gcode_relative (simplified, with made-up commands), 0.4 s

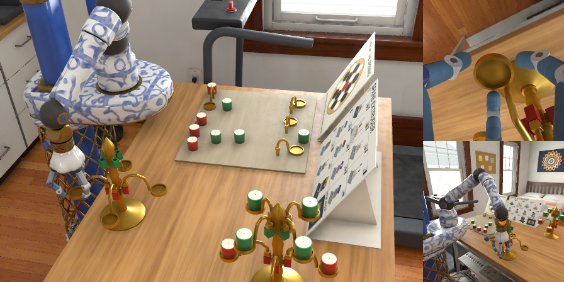R 119 -479 100, 0 0 -100, 83 56 0, 56, tips 0 -36 147, 31 18 146, -31 18 146. Base. Camera 833 -1457 1050, -24 78 -58, 97 25 -6

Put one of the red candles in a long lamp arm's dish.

G91 G1 X-2.1 Y15.1 Z59.3 A0.2 B0.4 C-2.5 S49.2
M100 (thumb) 0.0 4.0 -1.1
M100 (index) -4.5 -2.4 -1.1
M100 (middle) 3.9 -2.6 -1.1
